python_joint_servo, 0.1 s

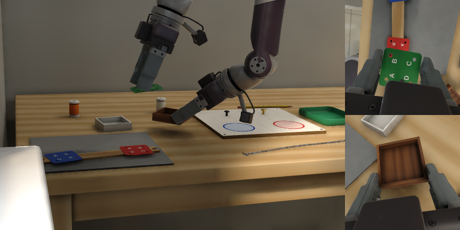R joints -1 66 47 63 -9 -48 2, 567 -152 45, 78 14 -62, 16 -99 -1, 71. L joints -26 77 -12 77 144 -39 -80, 568 30 148, 23 30 -93, 72 -70 -5, 59. Torso joints 861. Camera -19 883 335, 50 -83 -24, -85 -52 3
right.servo_j([-0.021, 1.150, 0.816, 1.107, -0.160, -0.841, 0.027])
right.gripper.move(0.071)
left.servo_j([-0.459, 1.346, -0.203, 1.339, 2.514, -0.680, -1.393])
left.gripper.move(0.059)
torso.move(0.861)

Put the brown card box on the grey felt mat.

right.servo_j([-0.034, 1.139, 0.836, 1.113, -0.286, -0.928, 0.057])
right.gripper.move(0.061)
left.gripper.move(0.053)
